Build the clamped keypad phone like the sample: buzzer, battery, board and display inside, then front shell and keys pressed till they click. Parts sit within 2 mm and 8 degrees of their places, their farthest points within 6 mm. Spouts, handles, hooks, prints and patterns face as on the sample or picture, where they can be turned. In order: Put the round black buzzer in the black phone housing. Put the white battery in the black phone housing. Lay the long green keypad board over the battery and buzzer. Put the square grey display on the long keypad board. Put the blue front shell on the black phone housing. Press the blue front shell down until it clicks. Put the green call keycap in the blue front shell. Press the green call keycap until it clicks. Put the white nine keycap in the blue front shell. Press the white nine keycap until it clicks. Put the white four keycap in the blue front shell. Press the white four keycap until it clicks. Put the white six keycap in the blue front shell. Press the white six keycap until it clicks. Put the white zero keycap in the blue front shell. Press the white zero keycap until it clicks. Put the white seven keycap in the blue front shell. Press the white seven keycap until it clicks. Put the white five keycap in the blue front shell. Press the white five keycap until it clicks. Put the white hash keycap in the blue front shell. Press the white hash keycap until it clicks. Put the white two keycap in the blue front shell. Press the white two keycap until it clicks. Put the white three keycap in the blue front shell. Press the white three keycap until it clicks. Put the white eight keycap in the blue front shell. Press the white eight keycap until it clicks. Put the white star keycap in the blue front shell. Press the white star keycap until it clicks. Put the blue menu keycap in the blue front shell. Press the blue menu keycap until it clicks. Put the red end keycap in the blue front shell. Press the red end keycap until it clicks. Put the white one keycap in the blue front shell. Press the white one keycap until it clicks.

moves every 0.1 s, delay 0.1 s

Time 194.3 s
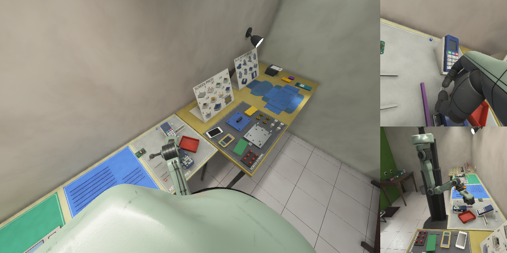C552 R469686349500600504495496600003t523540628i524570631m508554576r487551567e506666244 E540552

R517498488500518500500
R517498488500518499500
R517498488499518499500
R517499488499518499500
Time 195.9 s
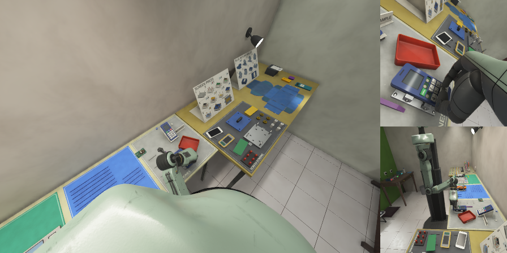C552 R495687331502600502578497563003t523540628i524570631m508554576r487551567e509666238 E540552

hold
hold
R501502499500502500500
R502504499500503500500
R502503499
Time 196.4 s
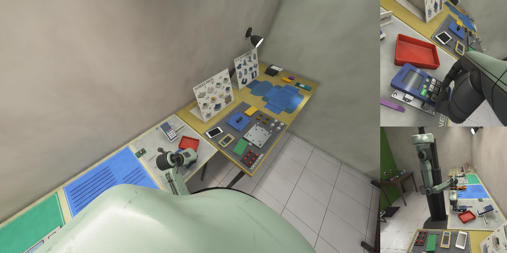C552 R496688331502600502579497561003t523540628i524570631m508554576r487551567e509666237 E540552

hold
hold
hold
R500501500503497502500
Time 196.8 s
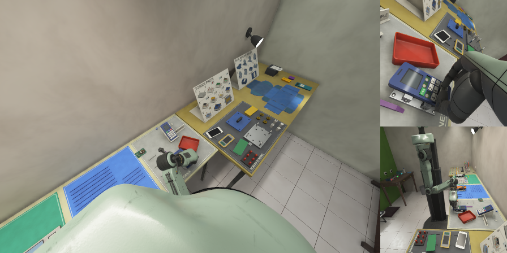C552 R496689331502600502580497560003t523540628i524570631m508554576r487551567e509666237 E540552

R500503500505494504500
R501503499504495504500
R500503499
R500504500
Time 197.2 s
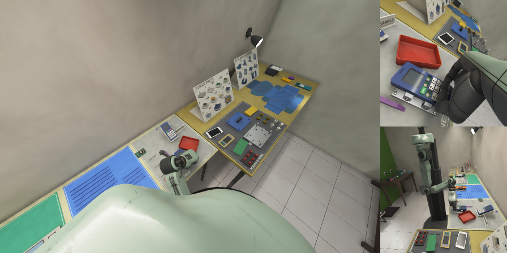C552 R496690331497600507576497565003t523540628i524570631m508554576r487551567e512665232 E540552

R500504500
R500502500
hold
hold
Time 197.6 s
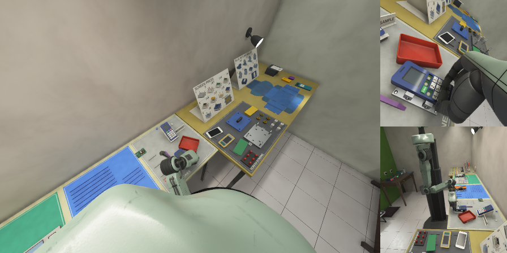C552 R496691331497600507576497565003t523540628i524570631m508554576r487551567e512665231 E540552

Rt500502499i500498499
Rt499500500i500499500
Rt500499500i500501500
hold
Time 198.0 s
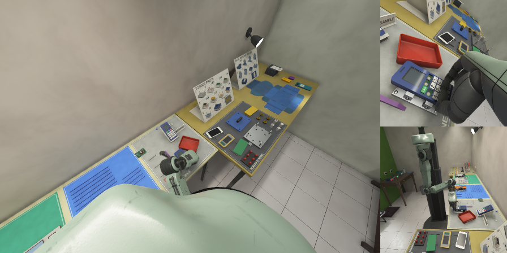C552 R496691331497600507576497565003t522540628i524570631m508554576r487551567e512665231 E540552

Rt501498500i500502500
Rt500498500
Rt500497500i499502500
hold
R500499500500501499500t500499500i500502500
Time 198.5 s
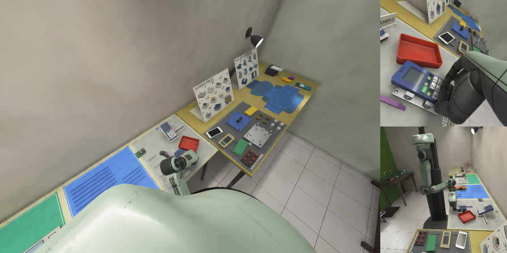C552 R496691331498600507576497565006t523538628i524572630m508554576r487551567e512665231 E540552

R500496500500502497500
R503495503499503495500t500501500i500502500m500499504r500499504
R507498506499504493500t500502500i500501500m500498508r500497507
R508502506500504493500m500498509r500498509
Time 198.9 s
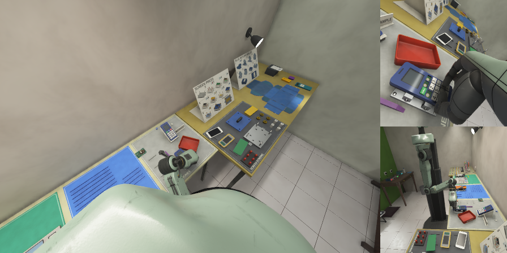C552 R497689332503600507578493562007t523538628i524574631m508554578r487550569e510665235 E540552

R504505503t500501501m500499508r500499507
R501511500m500500505r500500505
R500519499
R501523500
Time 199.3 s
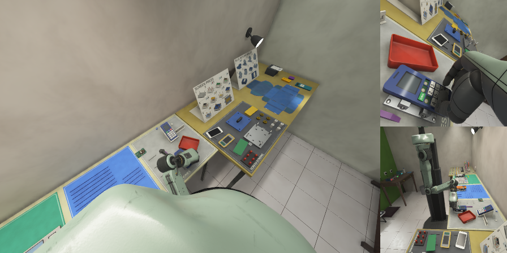C552 R498691334508599508579489560004t522541626i524574630m508552588r487549578e510665236 E540552

Rt500498504i500499501m500500501
hold
R502520500498500499500t501497506i500498502
R502520500i500498502
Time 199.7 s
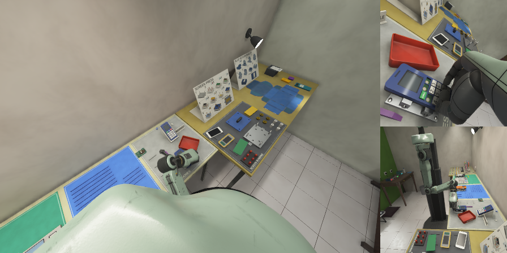C552 R498692334507599508579489560004t522541624i524575629m508552589r487549579e510666236 E540552

Rt501497507
Rt501497508i500497503
R502517500t501496509
R502512500t501496509
R502505501t501495509
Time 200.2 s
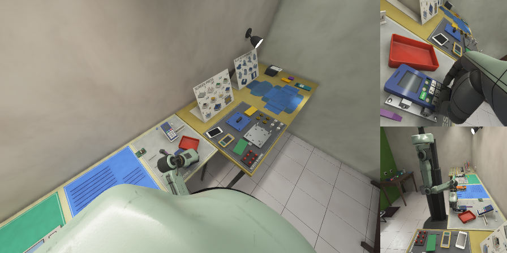C552 R498691334507599508579489560004t522540626i524574631m508552589r487549579e510666237 E540552

R501496501t501494508
R499489505499496499500t501492507i499502500
R495485512500491499500t501492503i500503499
R492485519500487499500t500499497
